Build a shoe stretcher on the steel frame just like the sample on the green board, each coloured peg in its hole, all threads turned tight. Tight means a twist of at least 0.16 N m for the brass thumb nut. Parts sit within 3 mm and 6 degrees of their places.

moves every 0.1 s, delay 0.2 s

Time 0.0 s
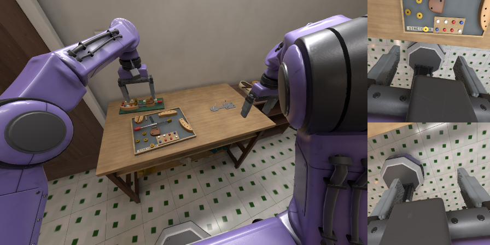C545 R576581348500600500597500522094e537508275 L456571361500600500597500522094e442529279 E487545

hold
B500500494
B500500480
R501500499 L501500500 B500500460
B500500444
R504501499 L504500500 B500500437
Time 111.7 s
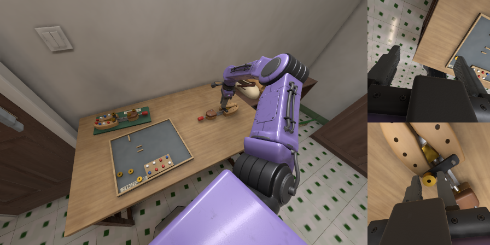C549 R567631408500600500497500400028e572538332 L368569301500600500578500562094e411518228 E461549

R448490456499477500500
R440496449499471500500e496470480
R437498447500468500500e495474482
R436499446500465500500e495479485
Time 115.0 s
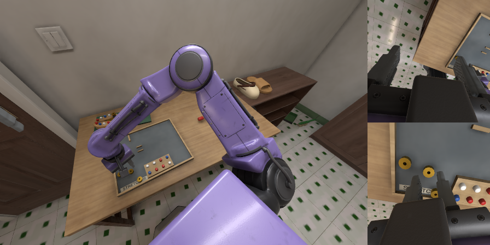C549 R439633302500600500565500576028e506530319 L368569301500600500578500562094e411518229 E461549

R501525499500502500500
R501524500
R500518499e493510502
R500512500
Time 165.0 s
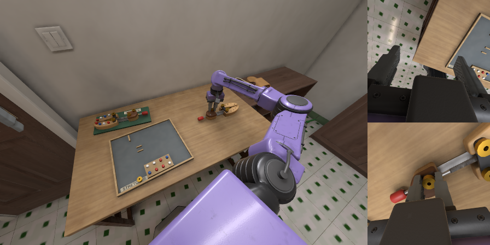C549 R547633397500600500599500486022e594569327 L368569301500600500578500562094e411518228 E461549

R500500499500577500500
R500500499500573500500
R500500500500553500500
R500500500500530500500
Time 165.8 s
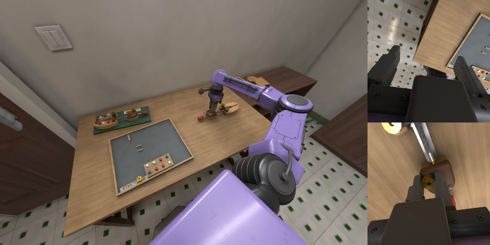C549 R547632397500600500520500402022e594569327 L368568301500600500578500562094e411518229 E461549

R499500500500500500510
R499500500500500500507
hold
hold
R500499500500487500500
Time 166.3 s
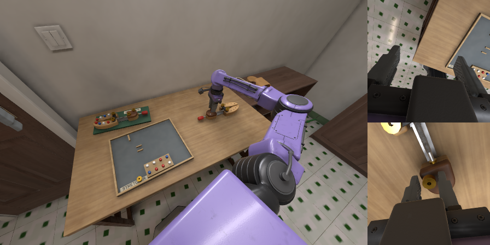C549 R547632397500600500520500402029e593569327 L368568301500600500578500562094e411518229 E461549

R500499500500464500500
R500500500500441500500
R500500500500428500500
R501500499500424500500
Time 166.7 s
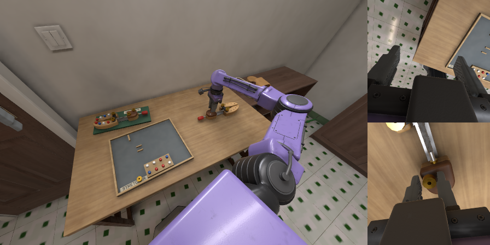C549 R547632397500600500539500408029e593569327 L368568301500600500578500562094e411518229 E461549

R501500499500423500500
R500500499500423500500
R500500500500423500500
R499500500500423500500
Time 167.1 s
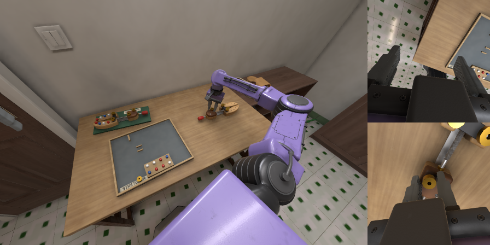C549 R547632397500600500595500469029e594569327 L368568301500600500578500562094e411518229 E461549

R500500500500422499500
R500500500500422499500
R500500500500422499500
R500499500500423500500
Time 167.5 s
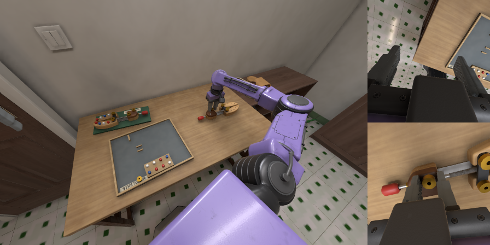C549 R547632397500600500585500553029e594569327 L368568301500600500578500562094e411518229 E461549

R500499500500423500500
R500499500500423500500
R500500500500423500500
R500500500500423500500
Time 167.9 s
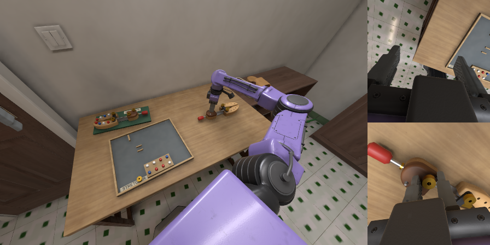C549 R547632397500600500514500599029e594569327 L368568301500600500578500562094e411518229 E461549

R500500500500423500500
R500500500500423500500
R500500500500423500500
R500500500500423500500
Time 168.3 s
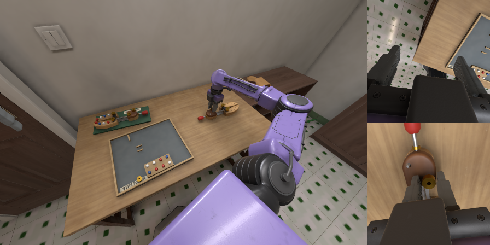C549 R547632397500600500433500574029e593569327 L368568301500600500578500562094e411518229 E461549

R500500500500423500500
R500500500500423500500
R500500500500423500500
R500500500500436500500
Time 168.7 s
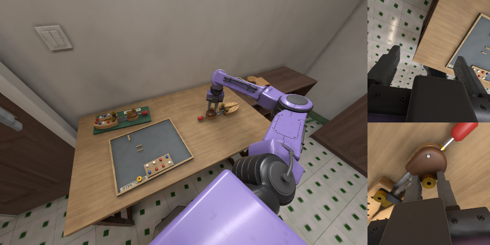C549 R547632397500600500400500497029e593569327 L368568301500600500578500562094e411518229 E461549

R500500500500459500500
R500500499500481500500
hold
hold
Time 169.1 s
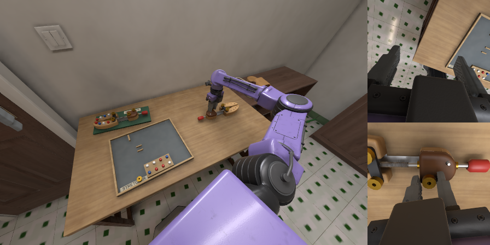C549 R547632397500600500424500436029e593569327 L368568301500600500578500562094e411518229 E461549

R500499500
R500499500500500500471
hold
R500500500
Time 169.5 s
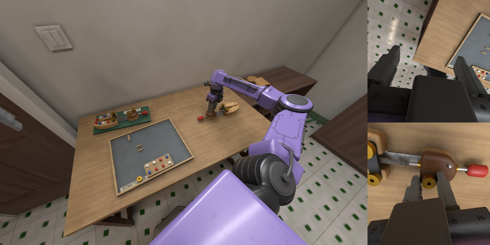C549 R547632397500600500425500434029e593569327 L368568301500600500578500562094e411518229 E461549

hold
R500500500500504500500
R500500500500525500500
R500500500500548500500
R500500500501567500500
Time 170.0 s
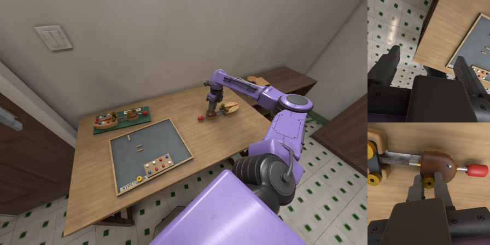C549 R547632397500600500424500435021e593569327 L368568301500600500578500562094e411518229 E461549

R500500500501574500500
R500500500501577500500
R500500500500577500500
R500500500500577500500
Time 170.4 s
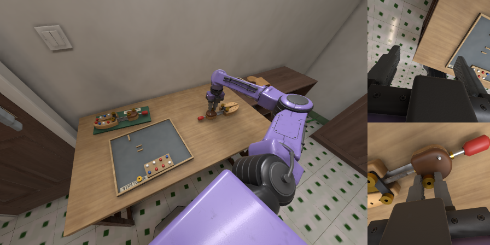C549 R547632397500600500400500500021e594569327 L368568301500600500578500562094e411518229 E461549

R500500500500577500500
R500500500500577500500
R500500500500577500500
R500500500500577500500
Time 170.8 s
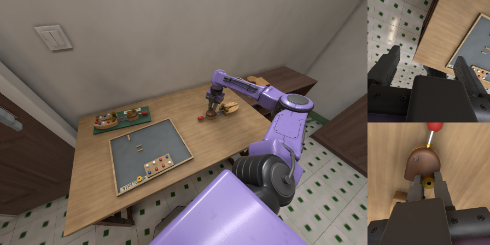C549 R547632397500600500436500577020e594568327 L368568301500600500578500562094e411518229 E461549

R500500500500577500500
R500500500500578500500
R500500500500578500500
R500500500500577500500
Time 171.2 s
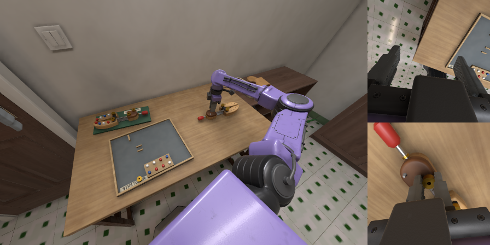C549 R547632397500600500517500598020e593568327 L368568301500600500578500562094e411518229 E461549

R500500500500577500500
R500500500500577500500
R500500500500577500500
R500500500500577500500
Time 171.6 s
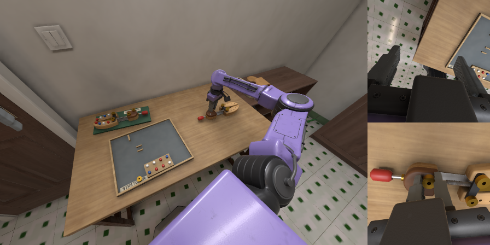C549 R547632397500600500587500550020e593568327 L368568301500600500578500562094e411518229 E461549

R500500500501577500500
R500500500500578500500e502502500
R500500500500578500500
R500500500500577500500
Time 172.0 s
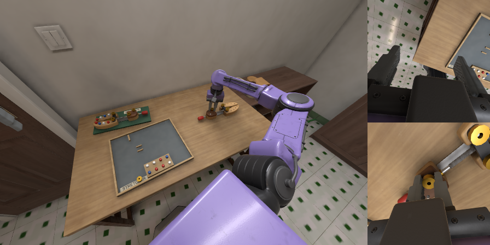C549 R547632397500600500594500466020e593567327 L368568301500600500578500562094e411518229 E461549

R500500500500573500500
R500500500500553500500
hold
hold
